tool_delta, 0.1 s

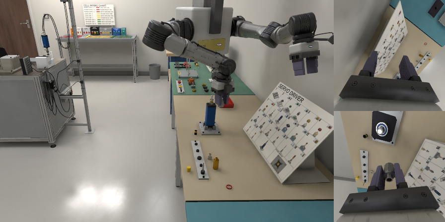R 260 440 1048, 0 100 0, 91 0 42, 26. L 523 245 881, 15 93 -32, -92 2 -40, 55. Base. Camera 633, 0 42 91, 100 0 0

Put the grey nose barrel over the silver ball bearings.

R513500485500500461474 L500500500
